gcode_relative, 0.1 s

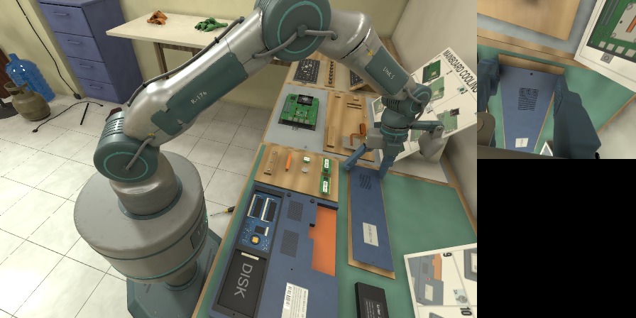R 699 193 840, 16 -12 -98, 97 -17 18, 85. Base. Camera 326 -324 1360, -10 69 -72, 99 16 2

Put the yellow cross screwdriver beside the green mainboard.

G91 G1 X-0.2 Y-0.2 Z1.2 A0.0 B0.0 C0.0 S79.6
